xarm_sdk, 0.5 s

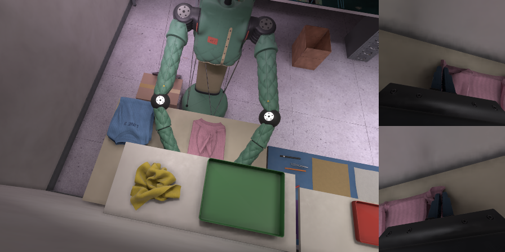R 1151 -54 20, 70 4 -72, 0 -100 -6, 6. L 1153 170 19, 70 -5 -72, -1 -100 6, 4. Camera 1159 -45 1434, -38 -4 -93, -18 98 4
right.set_servo_cartesian([1151.0, -54.2, 20.1, -175.2, -44.1, -3.2])
right.set_gripper_position(44)
left.set_servo_cartesian([1152.9, 169.7, 18.9, 175.2, -44.1, 2.9])
left.set_gripper_position(31)

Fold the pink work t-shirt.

right.set_servo_cartesian([1135.5, -54.8, 53.9, -179.7, -43.7, -0.1])
right.set_gripper_position(11)
left.set_servo_cartesian([1138.0, 172.6, 55.4, 179.1, -44.0, 0.3])
left.set_gripper_position(2)
